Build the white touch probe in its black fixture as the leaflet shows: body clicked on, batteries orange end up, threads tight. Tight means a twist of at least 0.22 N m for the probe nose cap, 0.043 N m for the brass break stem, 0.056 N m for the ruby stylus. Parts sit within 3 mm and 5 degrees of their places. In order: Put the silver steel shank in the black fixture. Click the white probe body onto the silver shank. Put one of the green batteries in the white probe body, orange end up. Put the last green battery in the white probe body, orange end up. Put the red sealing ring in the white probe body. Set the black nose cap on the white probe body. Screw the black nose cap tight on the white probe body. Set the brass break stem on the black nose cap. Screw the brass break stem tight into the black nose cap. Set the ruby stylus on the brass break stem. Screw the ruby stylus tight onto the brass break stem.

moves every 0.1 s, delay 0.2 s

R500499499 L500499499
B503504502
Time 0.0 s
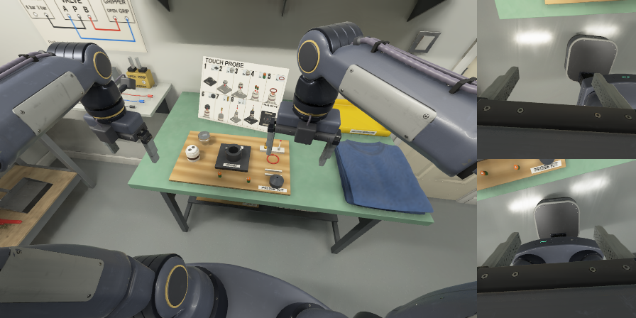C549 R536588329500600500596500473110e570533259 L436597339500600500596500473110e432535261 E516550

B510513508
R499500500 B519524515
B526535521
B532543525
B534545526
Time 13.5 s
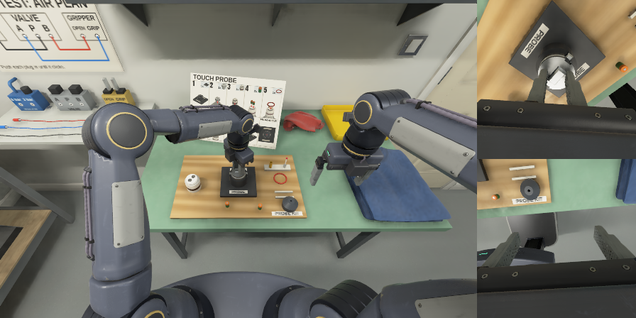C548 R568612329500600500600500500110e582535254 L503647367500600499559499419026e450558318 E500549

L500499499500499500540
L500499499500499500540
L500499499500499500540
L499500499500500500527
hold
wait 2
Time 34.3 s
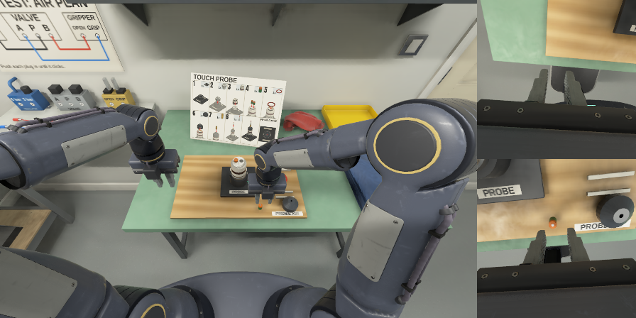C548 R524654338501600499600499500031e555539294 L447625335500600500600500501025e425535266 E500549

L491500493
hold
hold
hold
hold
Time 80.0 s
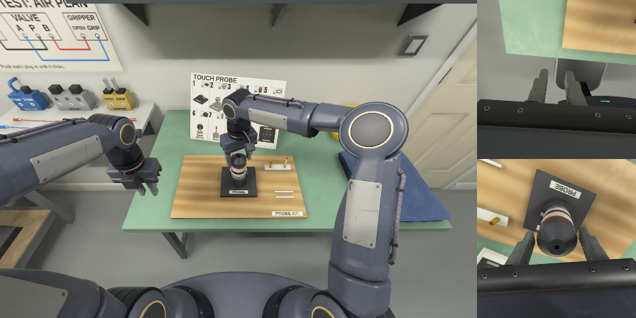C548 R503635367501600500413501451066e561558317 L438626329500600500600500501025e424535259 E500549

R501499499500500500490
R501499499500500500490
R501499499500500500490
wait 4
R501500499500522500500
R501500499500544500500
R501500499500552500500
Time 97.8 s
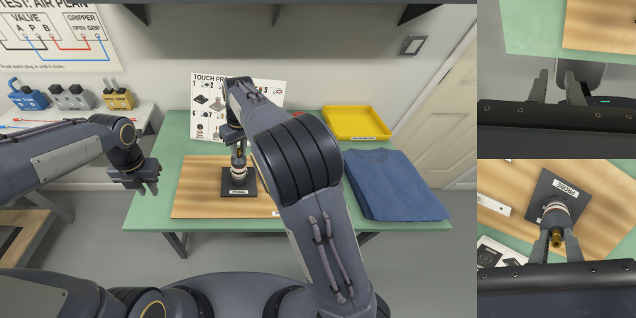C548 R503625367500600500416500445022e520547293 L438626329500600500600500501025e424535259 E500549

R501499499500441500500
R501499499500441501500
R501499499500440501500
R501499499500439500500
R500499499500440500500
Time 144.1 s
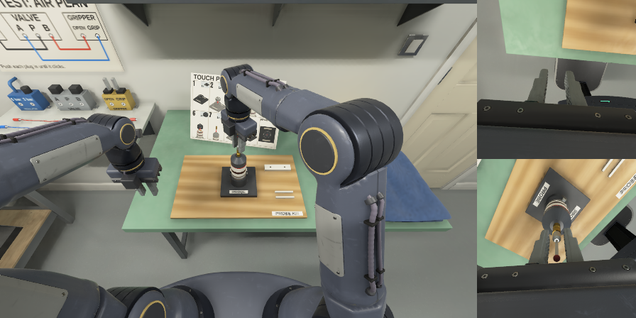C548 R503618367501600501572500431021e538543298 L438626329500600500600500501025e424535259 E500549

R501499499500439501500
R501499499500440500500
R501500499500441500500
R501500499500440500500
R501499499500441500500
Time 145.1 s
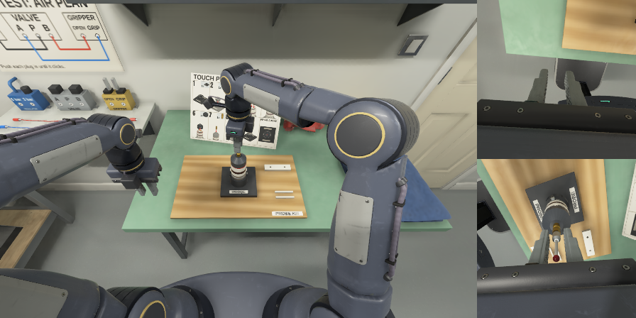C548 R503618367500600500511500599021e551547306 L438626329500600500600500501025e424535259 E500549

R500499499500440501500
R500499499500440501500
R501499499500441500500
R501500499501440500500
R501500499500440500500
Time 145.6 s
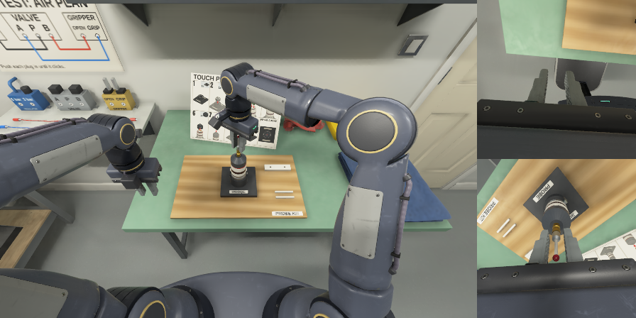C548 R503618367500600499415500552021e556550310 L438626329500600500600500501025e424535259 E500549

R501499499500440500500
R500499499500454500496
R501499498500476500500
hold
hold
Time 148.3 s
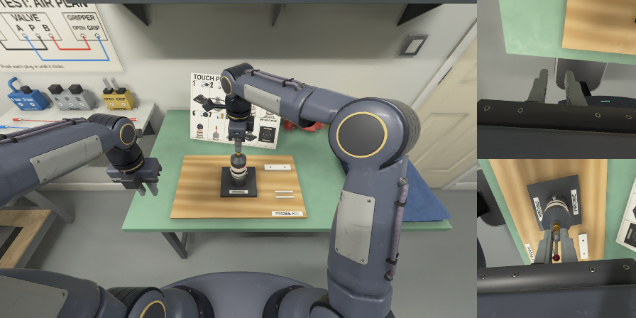C548 R503618367500600500520500598011e551547306 L438625329500600500600500501025e424535259 E500549

R501500499500557500500
R500500499500556500500
R500500499500555500500e485497493
R501500499500555500500
R501500499500555500500
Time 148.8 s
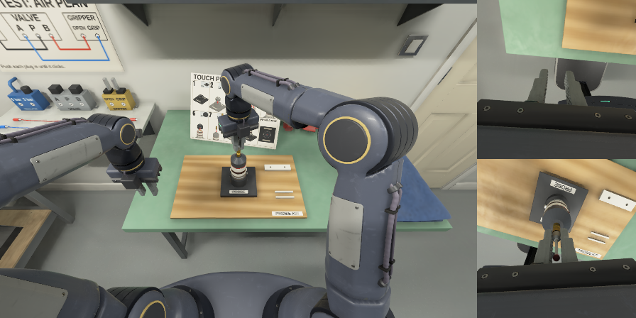C548 R503618367500600500595500531011e545545302 L438625329500600500600500501025e424535259 E500549

R501500499500556500500
R501500499500556500500
R500500499500556500500
R500500499500556500500
R501500499500556500500
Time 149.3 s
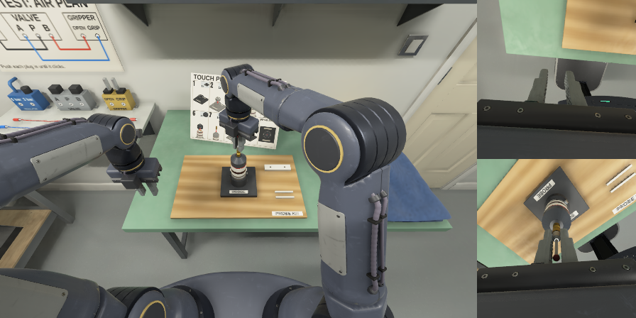C548 R503618367500600500574500433011e538544298 L438626329500600500600500501025e424535259 E500549

R501500499500556500500
R500500499500556500500
R500500499500556500500
R501500499500555500500
R501500499500556500500
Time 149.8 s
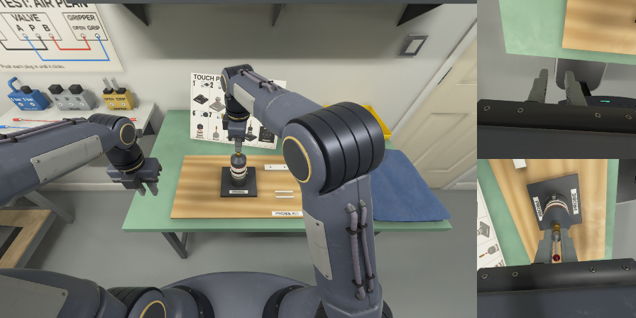C548 R503618367500600500480500402011e531544296 L438626329500600500600500501025e424535259 E500549

R501500499500553500500
R500500499501532500500
R500500499501512500500
hold
hold
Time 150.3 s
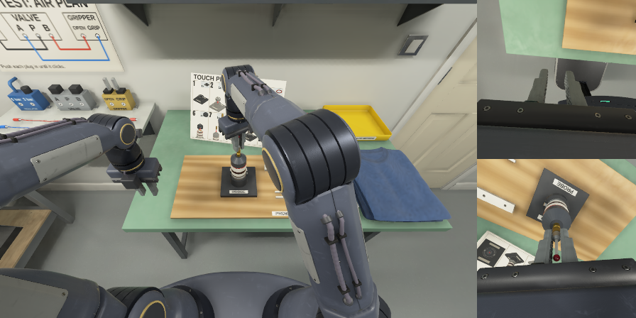C548 R503618367500600500415500448011e524545293 L438626329500600500600500501025e424535259 E500549

R501500499500499500510
hold
hold
hold
hold
hold
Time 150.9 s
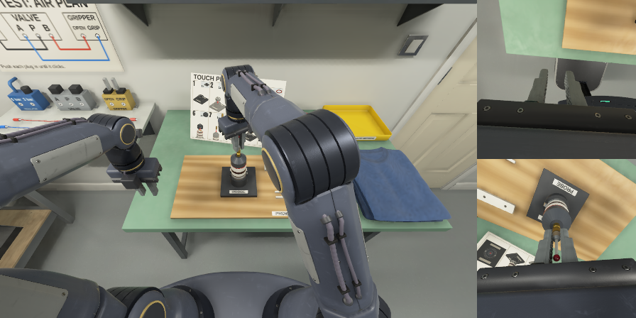C548 R503618367500600500415500448013e524545293 L438626329500600500600500501025e424535259 E500549

R501499499500496500500
R501499499500475500500
R501499499500453500500
R501499499500442500500
R501499499500441500500
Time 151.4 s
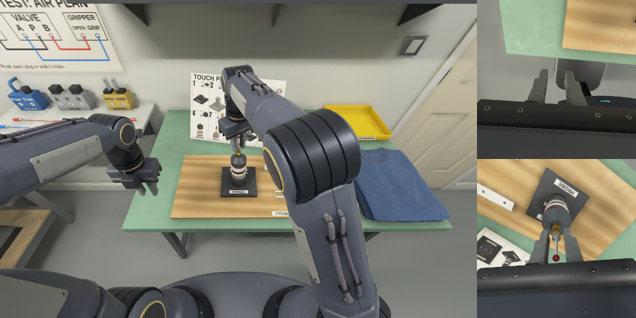C548 R503618367500600500424500435021e525545293 L438626329500600500600500501025e424535259 E500549

R501499499500440501500
R501499499500441501500
R501499499500440500500
R501499499500440500500
R501499499500439500500
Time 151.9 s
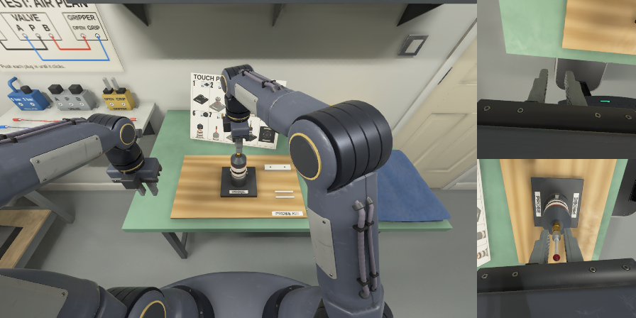C548 R503618367500600500523500403021e534543296 L438626329500600500600500501025e424535259 E500549

R501500499500440500500
R501500499500441500500
R501499499500441500500
R501499499500440500500
R500499498500440500500
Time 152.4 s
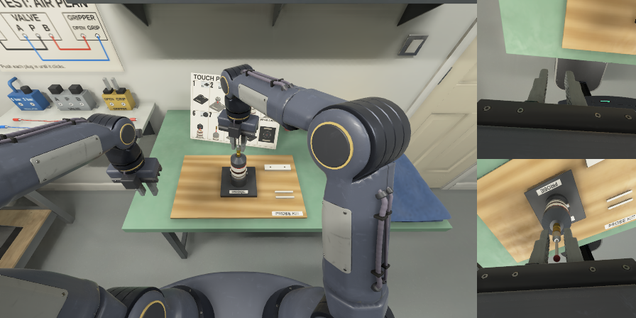C548 R503618367500600500598500479021e541544300 L438626329500600500600500501025e424535259 E500549

R500499498500440500500
R501500499500440500500
R501500499500440500500
R501499499500440500500
R501499499500440500500
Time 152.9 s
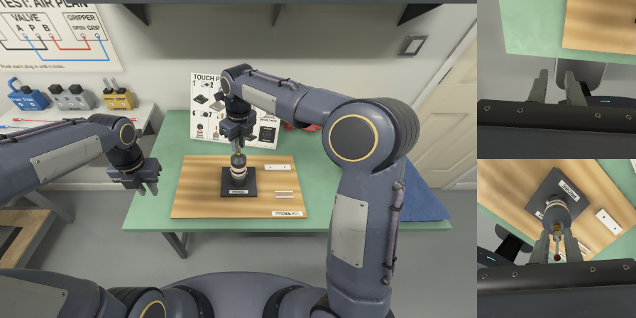C548 R503618367500600500561500579021e548546304 L438626329500600500600500501025e424535259 E500549

R501500499500441500500
R500500499500439500500
R500499499500439500500
R501499499500441500500
R501499499500440500500
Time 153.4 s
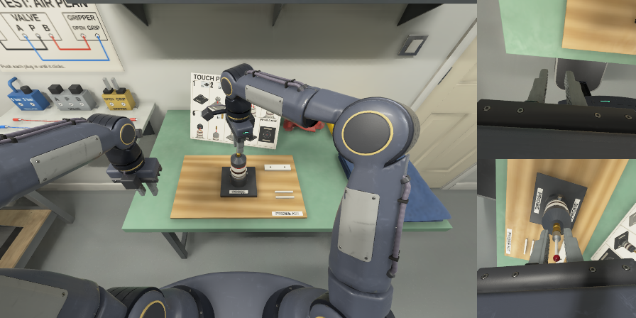C548 R503618367500600500455500589021e554549308 L438626329500600500600500501025e424535259 E500549

R501500499500441500500
R501500499500440500500
R501500498500439500500
R500499499500444501492
R500499499500464501500
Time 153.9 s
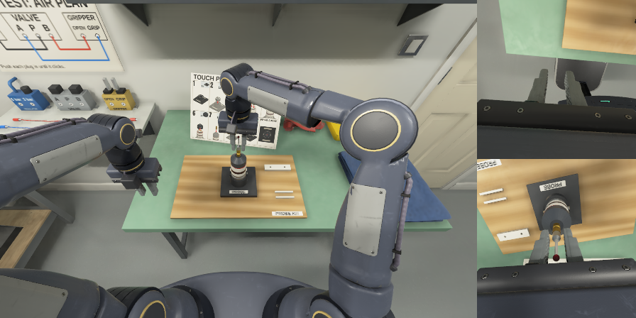C548 R503618367501600500400501499021e558552312 L438626329500600500600500501025e424535259 E500549

hold
hold
R501499499500500500500
R501499499500500500495
hold
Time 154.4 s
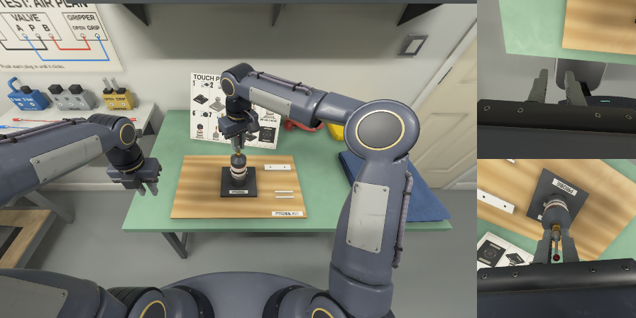C548 R503618367500600500415500448013e561554314 L438626329500600500600500501025e424535259 E500549

hold
hold
R501500499500500500496
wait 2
R500500499500523500500
R500500499500546500500
R500500499500556500500
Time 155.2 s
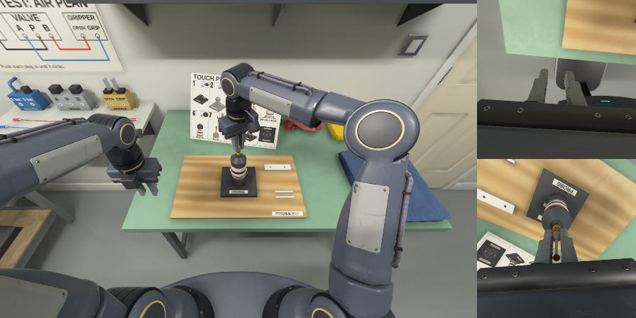C548 R503618367500600500413500451010e561554314 L438626329500600500600500501025e424535259 E500549

R501500499500555500500
R501500499500555500500
R500500499500556500500
R500500499500556500500
R500500499500556500500
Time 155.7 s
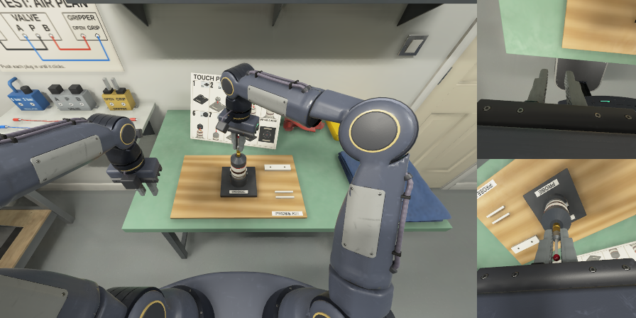C548 R503618367500600500413500549010e557551311 L438626329500600500600500501025e424535259 E500549

R500500499500555500500
R500500499500557500500
R500500499500557500500
R500500499500555500500
R500500499500556500500
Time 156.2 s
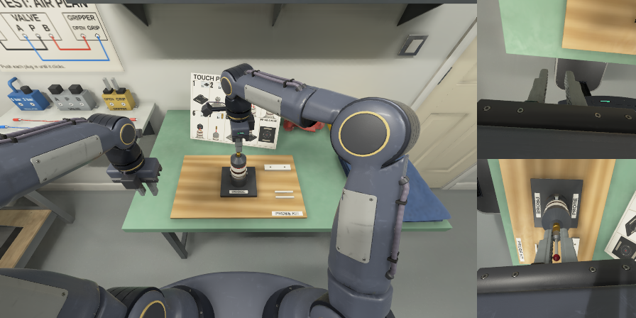C548 R503618367500600500499500600010e552548307 L438626329500600500600500501025e424535259 E500549

R500500499500556500500
R501500499500555500500
R500500499500556500500
R500500499500557500500
R501500499500556500500e485497492
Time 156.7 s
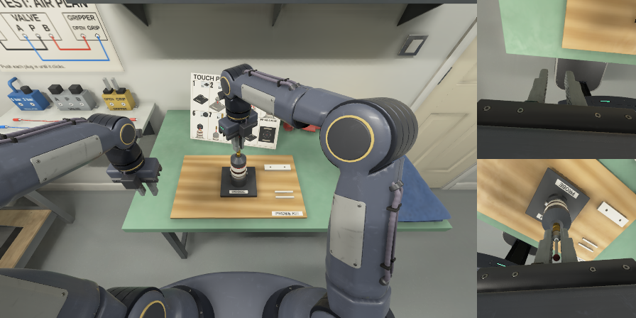C548 R503618367500600500586500551010e547545303 L438626329500600500600500501025e424535259 E500549

R501500499500556500500
R501500499500556500500
R501500499500555500500
R501500499500556500500
R501500499500557500500
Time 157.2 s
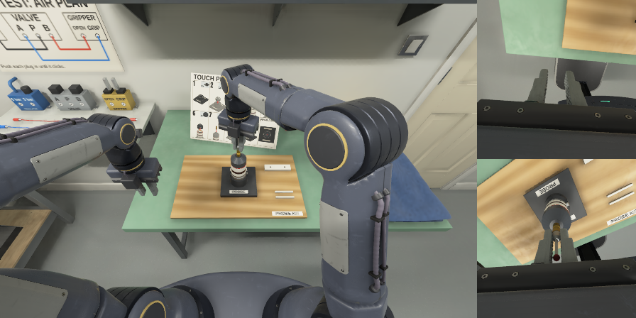C548 R503618367500600500588500452010e539544299 L438626329500600500600500501025e424535259 E500549

R501500499500556500500
R501500499500555500500
R501500499500555500500
R501500499500555500500
R501500499500554500500
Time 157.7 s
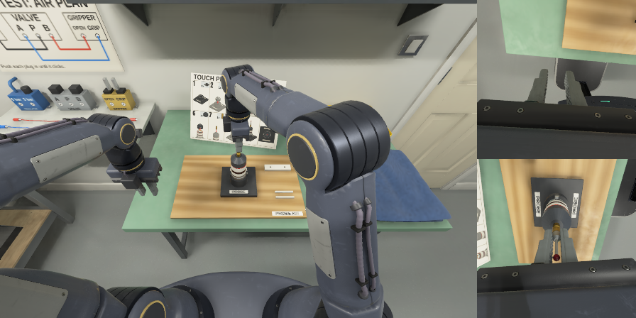C548 R503618367500600500502500400010e532544296 L438626329500600500600500501025e424535259 E500549

R501500499500548500500
R501500499500540500500
R501500499500530500500
R501500499500521500500
R501500499500512500500
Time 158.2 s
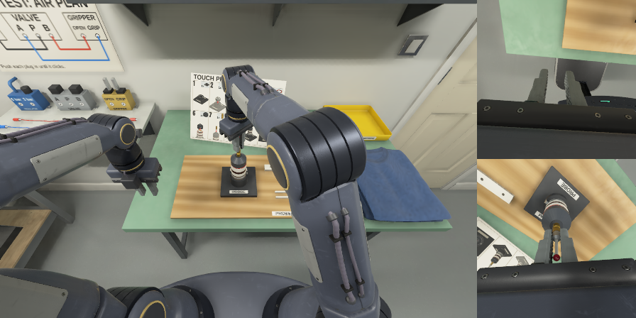C548 R503618367500600500424500434010e525544293 L438626329500600500600500501025e424535259 E500549

hold
hold
R501500499500502500500
R501500499500504500500
hold
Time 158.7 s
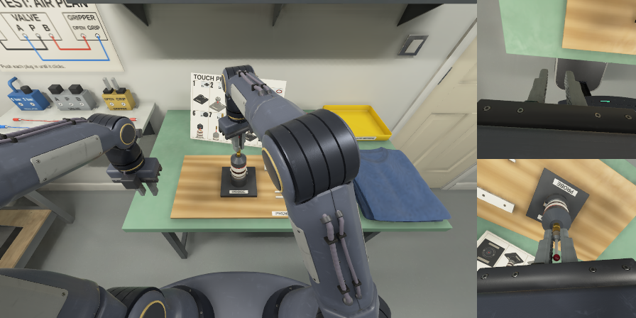C548 R503618367500600500416500446010e524545293 L438626329500600500600500501025e424535259 E500549

hold
R501500499500501500515
R501500499500501500512
hold
hold
hold
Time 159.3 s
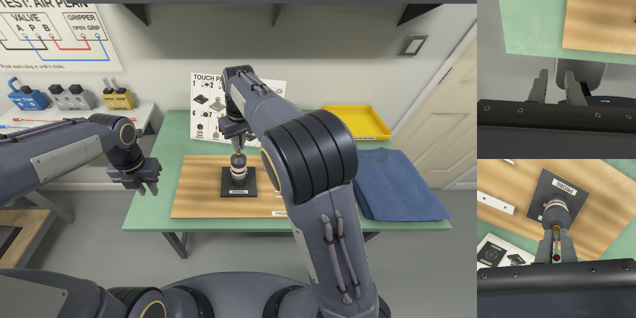C548 R503618367500600500414500450010e524545293 L438626329500600500600500501025e424535259 E500549

hold
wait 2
R501489499
R501478499
R501465498
R503456497500499500500
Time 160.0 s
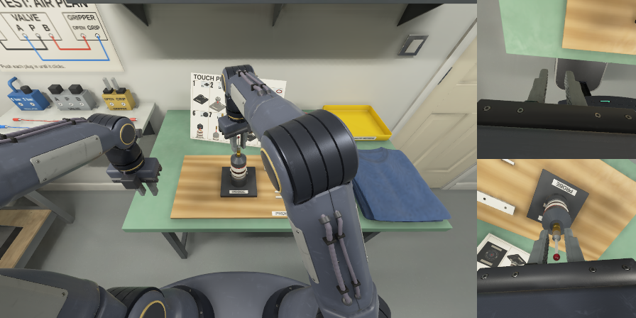C548 R503617367500600499414500450022e524545293 L438626329500600500600500501025e424535259 E500549

R514458488500492500500
R527470478500485500500
R536481470500478500500
R539491467500473500500
R541498466500470500500
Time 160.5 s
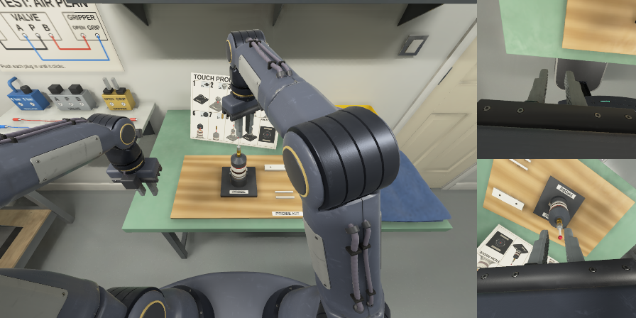C548 R509598362500600500420500440022e531539287 L438626329500600500600500501025e424535259 E500549

R541501467500470500500
R541501466500470499500
R540501466500471499500
R536501469499475500500
R533501473499480500500
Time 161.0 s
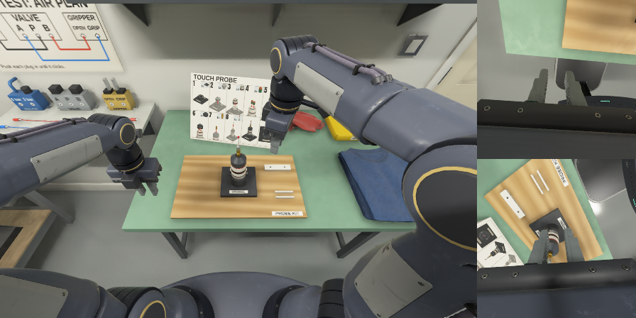C548 R530596345500600501462501407022e555531270 L438626329500600500600500501025e424535259 E500549

R524500480499489500500
R515500486
R507500493500500499500
R503500497
hold
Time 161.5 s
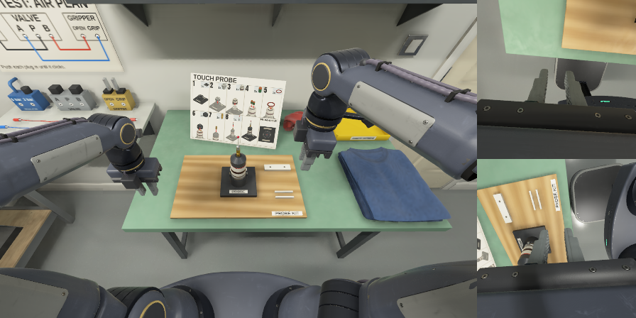C548 R545597333499600500491500400022e573533260 L438625329500600500600500501025e424535260 E500549

hold
hold
hold
hold
hold
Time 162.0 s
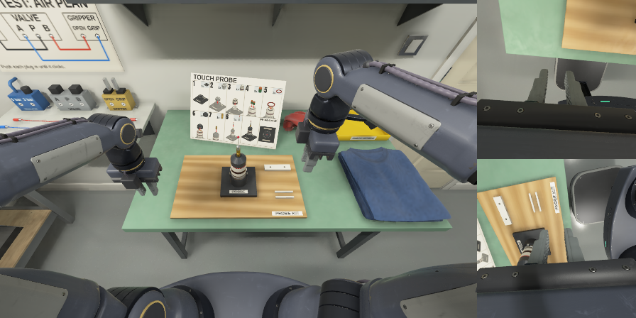C548 R546597332500600500491500400022e574533259 L438625329500600500600500501025e424535260 E500549

hold
hold
hold
hold
hold
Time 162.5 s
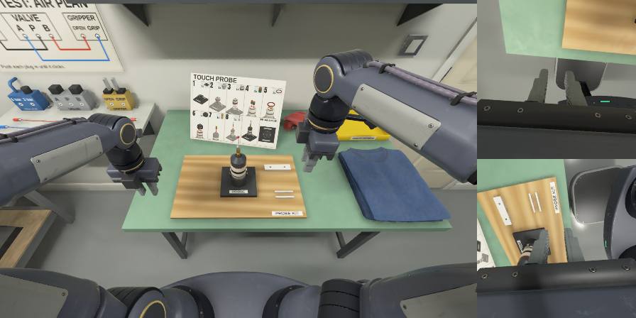C548 R546597332500600500491500400022e574533259 L438625329500600500600500501025e424535260 E500549

done
